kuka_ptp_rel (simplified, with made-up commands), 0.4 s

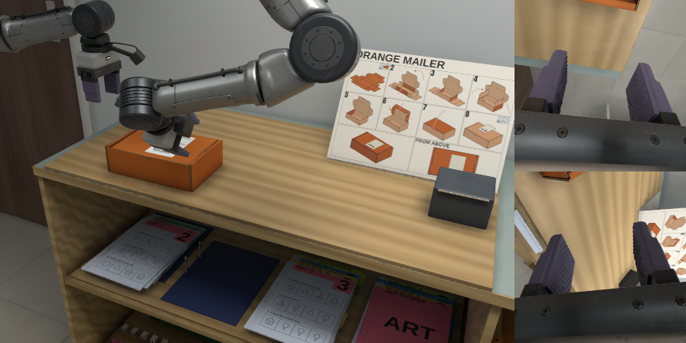R joints -5 52 -104 125 -65 -90 20, 63 -210 987, 77 2 -64, 64 1 77, 60. L joints 6 30 -71 130 16 -103 -12, 169 82 999, 0 0 -100, -100 -1 0, 60. Torso joints 607. Base. Camera -732 -729 1404, 81 36 -47, 42 -91 2

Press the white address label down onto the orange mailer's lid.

END
